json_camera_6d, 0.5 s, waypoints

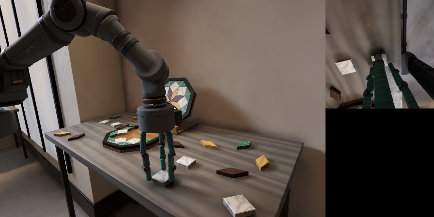R -5 187 529, 7 98 21, -18 22 -96, 59. Base. Camera 317, -6 -98 -21
{"arm": {"position": [-0.005, 0.187, 0.529], "rotation": [0.981, -0.036, -0.188, -0.177, 0.216, -0.960], "gripper": 0.059}, "base": [0.000, 0.000, 0.000]}

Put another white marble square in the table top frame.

{"arm": {"position": [-0.006, 0.183, 0.531], "rotation": [0.981, -0.036, -0.188, -0.176, 0.215, -0.960], "gripper": 0.054}, "base": [0.000, 0.000, 0.000]}
